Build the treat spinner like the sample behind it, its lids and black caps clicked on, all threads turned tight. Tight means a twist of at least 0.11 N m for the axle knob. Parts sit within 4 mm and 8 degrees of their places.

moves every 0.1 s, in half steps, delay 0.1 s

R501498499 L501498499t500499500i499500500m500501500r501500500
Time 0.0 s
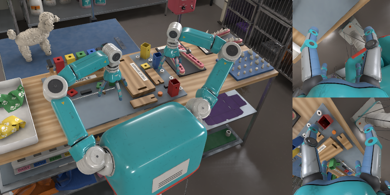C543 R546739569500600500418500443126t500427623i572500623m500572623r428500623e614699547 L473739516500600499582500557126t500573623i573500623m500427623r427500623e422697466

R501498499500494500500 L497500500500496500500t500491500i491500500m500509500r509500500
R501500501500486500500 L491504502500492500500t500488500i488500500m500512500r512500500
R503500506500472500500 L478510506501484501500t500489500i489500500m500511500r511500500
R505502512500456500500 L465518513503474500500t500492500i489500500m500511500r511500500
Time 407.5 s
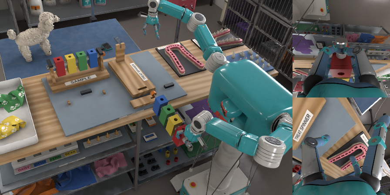C543 R522755680498600502587501550074t500457623i593500611m500544623r407500611e591722660 L567778473484595525475521406036t500509621i510500623m500460623r461500622e627712412

Lt502478485i463508467m508543477r543503476 B498500500
Lt502478485i463508467m508543477r543503476 B498500500
Lt502478485i463508467m508543477r543503476 B491500500
Lt502478485i463508467m508543477r543503476 B479500499
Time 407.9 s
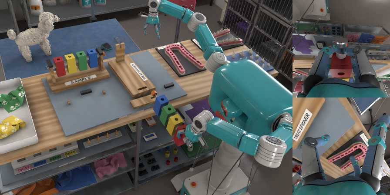C543 R523756680498600502587500550074t500457623i593500611m500544623r407500611e593722661 L568778474485595525475521406036t500509621i510500623m500460623r460500622e629712413

R510496505500500500500 Lt502478485i463508467m508543477r543503476 B472499499
Lt502478485i463508467m508543477r543503476 B477499500
Lt502478485i463508467m508543477r543503476 B489499500
Lt502478485i463508467m508543477r543503476
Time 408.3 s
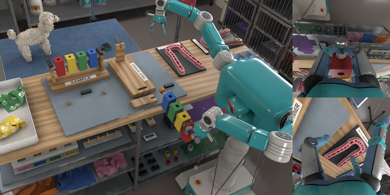C543 R533755686498600502587501550074t500457623i593500611m500544623r407500611e601722665 L577777479484595525474521406036t500509621i510500623m500460623r461500622e637711417

Lt502478485i463508467m508543477r543503476
Lt502478485i463508467m508543477r543503476
Lt502478485i463508467m508543477r543503476
Lt502478485i463508467m508543477r543503476
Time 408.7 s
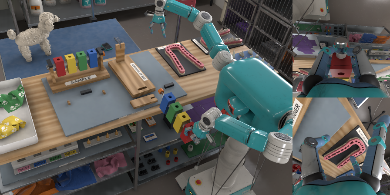C543 R533755685498600502587500550074t500457623i593500611m500544623r407500611e601722665 L577778478484595525474521406036t500509621i510500623m500460623r461500622e637712417

Lt502478485i463508467m508543477r543503476
Lt502478485i463508467m508543477r543503476
Lt502478485i463508467m508543477r543503476
Lt502478485i463508467m508543477r543503476
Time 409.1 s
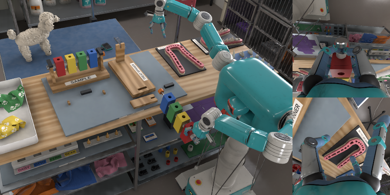C543 R533755685498600502587500550074t500457623i593500611m500544623r407500611e601722665 L577778478484595525474521406036t500509621i510500623m500460623r461500622e637712417

L500498500500500500500t502478485i463508467m508543477r543503476 B500500500
Lt502478485i463508467m508543477r543503476
Lt502478485i463508467m508543477r543503476
Lt502478485i463508467m508543477r543503476
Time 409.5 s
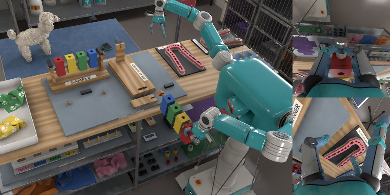C543 R532755685498600502587500550074t500457623i593500611m500544623r407500611e601722665 L576779478486596523475519405036t500509621i510500623m500460623r461500622e636711418

R502500493500496500500t500502500m500497500r497500497 L503492500507500505500t502478485i463508467m508543477r543503476
R501504480500492500500t500508500i502500499m500489499r498500498 L503490500508500506500t502478485i463508467m508543477r543503476
R501512453500482500500t500502500i503500497m500497500r497500497 L503490500510500505500t502478485i463508467m508543477r543503476
R499522422500468500500t500509499i501500499m500487498r498500498 Lt502478485i463508467m508543477r543503476
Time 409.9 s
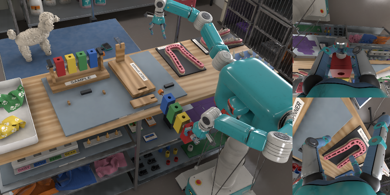C543 R532757680498600502583500556063t500462623i594500610m500538623r407500612e603722666 L577778478485596525474521406036t500509621i510500623m500460623r461500622e637712417

R497530395499458499500t500498500i502500498m500502500r497500497 Lt502478485i463508467m508543477r543503476
R495536378500452497500m500503501 Lt502478485i463508467m508543477r543503476
R495538370500448497500m500506501r494500495 Lt502478485i463508467m508543477r543503476
R497538365499448499500 Lt502478485i463508467m508543477r543503476
